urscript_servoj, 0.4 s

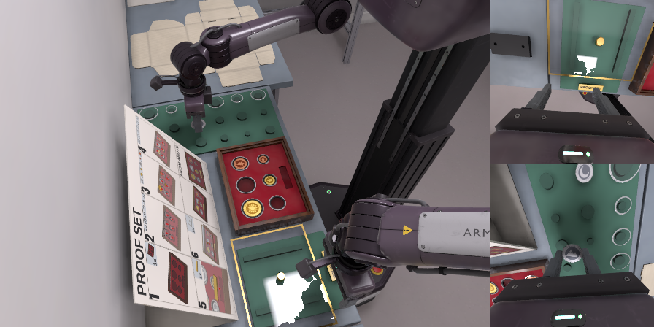R joints -3 1 2 89 -13 -86 24, 438 -225 71, 1 0 -100, -23 -97 0, 39. L joints 74 67 -123 110 -45 -21 118, 313 308 99, 0 -1 -100, -15 -99 0, 81. Torso joints 942. Base. Camera 562 462 822, -21 -55 -81, -93 37 -1
servoj([-0.0467, 0.0155, 0.0306, 1.5604, -0.2205, -1.4997, 0.4257]) # right
rq_move(166) # right
servoj([1.2862, 1.1608, -2.1519, 1.9204, -0.7815, -0.3661, 2.0619]) # left
rq_move(67) # left
set_torso([0.942])
set_base([0.000, 0.000, 0.0000])

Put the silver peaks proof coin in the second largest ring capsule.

servoj([-0.1262, 0.0457, -0.2273, 1.6436, -0.1657, -1.5032, 0.5248]) # right
rq_move(184) # right
servoj([1.2863, 1.1589, -2.1514, 1.9185, -0.7821, -0.3651, 2.0626]) # left
set_base([0.000, 0.000, -0.0003])
